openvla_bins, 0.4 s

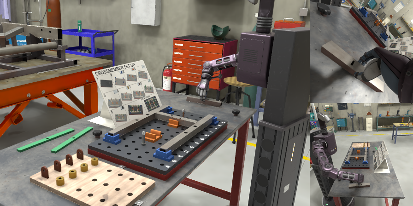R 296 -26 1991, -3 95 31, -44 26 -86, 24, tips 13 21 104, 20 58 105, 6 58 105, -8 34 51, -17 34 46. Base. Camera 588, 3 -95 -31

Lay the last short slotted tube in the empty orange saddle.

128 118 125 128 128 128 30 128 128 128 128 128 128 128 128 128 128 128 126 128 128 125 128 128 128
